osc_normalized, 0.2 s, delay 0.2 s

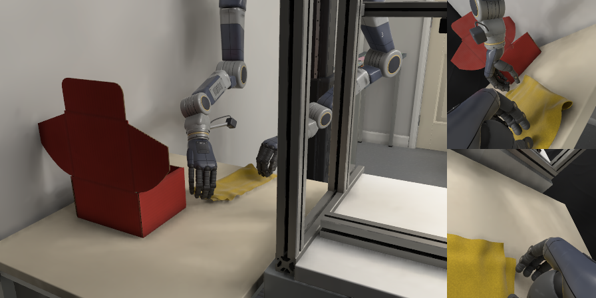R 519 -67 24, 8 -10 -99, 68 73 -2, 33, tips 15 23 124, 21 70 125, 4 72 125, -12 71 122, -27 73 109. L 314 18 20, 33 -18 -93, -81 46 -37, 10, tips 15 -34 125, 21 -59 125, 4 -59 125, -13 -60 122, -28 -62 109. Base. Camera 1452 559 549, -81 -49 -34, -51 86 -3

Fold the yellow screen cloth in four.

[-0.001, 0.001, -0.016, 0.000, 0.000, 0.000, 0.33, -0.008, -0.039, 0.008, 0.000, 0.023, 0.002, 0.000, 0.016, 0.002, 0.000, 0.021, 0.000, 0.000, 0.021, 0.000, 0.000, 0.000, 0.000, 0.000, 0.000, 0.000, 0.65, 0.000, 0.000, 0.000, 0.000, 0.000, 0.000, 0.000, 0.000, 0.000, 0.000, 0.000, 0.000, 0.000, 0.000, 0.000, 0.000, 0.000, 0.000]
